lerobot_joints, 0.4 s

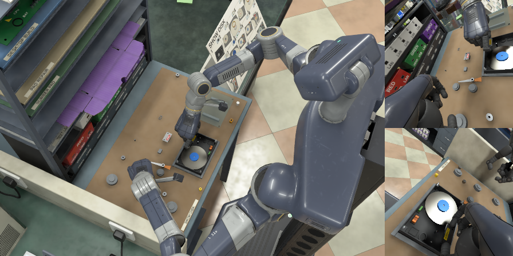R joints 38 60 -98 88 83 -59 -43, 413 -42 916, -5 -10 -99, 1 100 -10, 21, tips 17 21 107, 17 70 108, 6 45 65, -10 42 58, -22 42 52. L joints 63 86 -113 100 94 -33 -19, 469 198 985, 0 0 -100, -64 77 0, 21, tips 17 -21 107, 17 -72 108, 6 -44 74, -10 -41 66, -22 -39 59. Torso joints 693. Base. Camera 129 654 2359, 18 -45 -88, -91 -42 3
{"right_j1.pos": 38.1, "right_j2.pos": 59.6, "right_j3.pos": -97.7, "right_j4.pos": 87.8, "right_j5.pos": 82.6, "right_j6.pos": -59.3, "right_j7.pos": -42.5, "right_grip.pos": 22, "right_thumb_x.pos": 16.9, "right_thumb_y.pos": 21.4, "right_thumb_z.pos": 106.9, "right_index_x.pos": 16.7, "right_index_y.pos": 70.4, "right_index_z.pos": 108.4, "right_middle_x.pos": 6.1, "right_middle_y.pos": 44.8, "right_middle_z.pos": 64.7, "right_ring_x.pos": -9.9, "right_ring_y.pos": 41.7, "right_ring_z.pos": 57.7, "right_little_x.pos": -21.7, "right_little_y.pos": 41.7, "right_little_z.pos": 52.0, "left_j1.pos": 62.8, "left_j2.pos": 86.4, "left_j3.pos": -112.8, "left_j4.pos": 99.7, "left_j5.pos": 94.3, "left_j6.pos": -32.5, "left_j7.pos": -19.3, "left_grip.pos": 22, "left_thumb_x.pos": 17.0, "left_thumb_y.pos": -21.5, "left_thumb_z.pos": 106.7, "left_index_x.pos": 16.6, "left_index_y.pos": -71.5, "left_index_z.pos": 108.0, "left_middle_x.pos": 6.2, "left_middle_y.pos": -43.6, "left_middle_z.pos": 73.9, "left_ring_x.pos": -9.6, "left_ring_y.pos": -40.7, "left_ring_z.pos": 66.2, "left_little_x.pos": -21.5, "left_little_y.pos": -39.0, "left_little_z.pos": 59.4, "t1.pos": 692.6, "forward.pos": 0.0, "left.pos": 0.0, "turn_left.pos": 0.0}

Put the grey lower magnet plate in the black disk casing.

{"right_j1.pos": 38.1, "right_j2.pos": 59.2, "right_j3.pos": -97.7, "right_j4.pos": 87.0, "right_j5.pos": 83.3, "right_j6.pos": -59.3, "right_j7.pos": -43.4, "right_grip.pos": 6, "right_thumb_x.pos": 16.5, "right_thumb_y.pos": 24.6, "right_thumb_z.pos": 105.4, "right_index_x.pos": 17.3, "right_index_y.pos": 65.2, "right_index_z.pos": 106.7, "right_middle_x.pos": 6.1, "right_middle_y.pos": 44.6, "right_middle_z.pos": 64.9, "right_ring_x.pos": -10.1, "right_ring_y.pos": 41.0, "right_ring_z.pos": 58.1, "right_little_x.pos": -21.4, "right_little_y.pos": 41.7, "right_little_z.pos": 51.9, "left_j1.pos": 62.8, "left_j2.pos": 86.4, "left_j3.pos": -112.9, "left_j4.pos": 99.7, "left_j5.pos": 94.2, "left_j6.pos": -32.4, "left_j7.pos": -19.3, "left_grip.pos": 22, "left_thumb_x.pos": 17.0, "left_thumb_y.pos": -22.0, "left_thumb_z.pos": 106.7, "left_index_x.pos": 16.2, "left_index_y.pos": -71.5, "left_index_z.pos": 108.0, "left_middle_x.pos": 6.2, "left_middle_y.pos": -43.7, "left_middle_z.pos": 73.8, "left_ring_x.pos": -9.6, "left_ring_y.pos": -40.7, "left_ring_z.pos": 66.2, "left_little_x.pos": -21.4, "left_little_y.pos": -39.0, "left_little_z.pos": 59.4, "t1.pos": 693.0, "forward.pos": 0.0, "left.pos": 0.1, "turn_left.pos": 0.0}
